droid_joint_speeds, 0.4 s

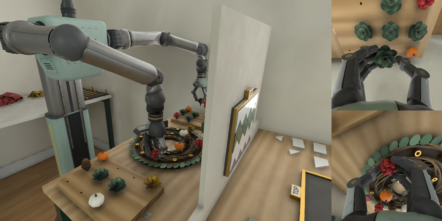R joints 89 7 -116 75 -64 6 -1, 562 -32 40, 1 0 -100, -94 33 -1, 38, tips 0 -23 144, 23 18 145, 0 32 148, -23 18 145. L joints 98 65 -112 77 -75 6 93, 526 534 119, 1 0 -100, -99 16 -1, 48, tips 0 30 144, 23 -27 145, 0 -37 147, -23 -28 146. Torso joints 816. Base. Camera 946 -581 470, -49 80 -34, 85 53 0

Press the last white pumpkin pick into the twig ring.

[0.21, 0.15, 0.12, 0.26, -0.17, 0.07, 0.07, 0.61, 0.000, -0.015, 0.005, 0.000, 0.021, 0.003, 0.000, 0.003, -0.003, 0.000, 0.020, 0.003, -0.02, -0.38, 0.02, 0.15, 0.03, 0.01, 0.53, 0.74, 0.000, 0.000, 0.000, 0.000, 0.000, 0.000, 0.000, 0.000, 0.000, 0.000, 0.000, 0.000, 0.006, 0.000, 0.000, 0.000]
